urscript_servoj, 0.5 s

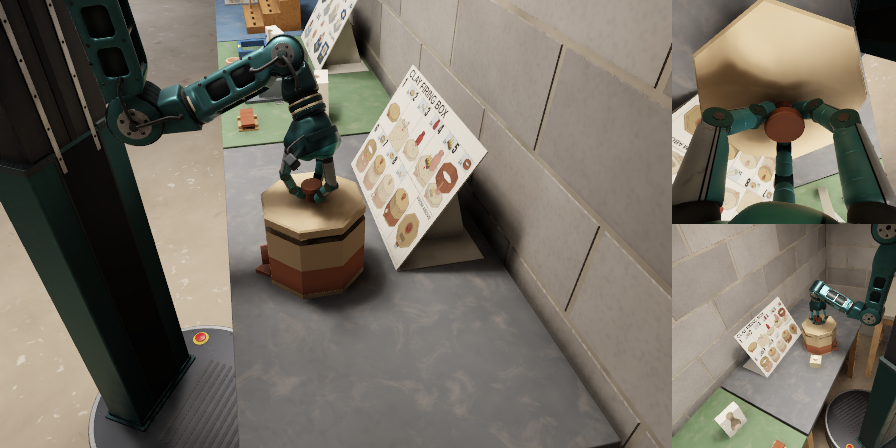R joints -29 -4 118 -31 -93 -129, 359 101 186, -6 2 -100, -87 49 6, 19, tips 0 -19 151, 16 9 152, -14 8 151. Torso joints 835. Base. Camera 668 -616 725, -27 74 -62, 94 34 -1
servoj([-0.5117, -0.0685, 2.0597, -0.5360, -1.6247, -2.2486])
rq_move(223)
set_thumb([0.000, -0.019, 0.151])
set_index([0.016, 0.009, 0.152])
set_middle([-0.014, 0.008, 0.151])
set_torso([0.835])
set_base([0.000, 0.000, 0.0000])

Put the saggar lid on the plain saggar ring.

servoj([-0.5111, -0.0784, 2.0122, -0.5353, -1.5745, -2.2194])
rq_move(211)
set_thumb([0.000, 0.010, 0.134])
set_index([-0.024, -0.011, 0.118])
set_middle([0.023, -0.013, 0.117])
set_base([0.000, 0.000, 0.0001])
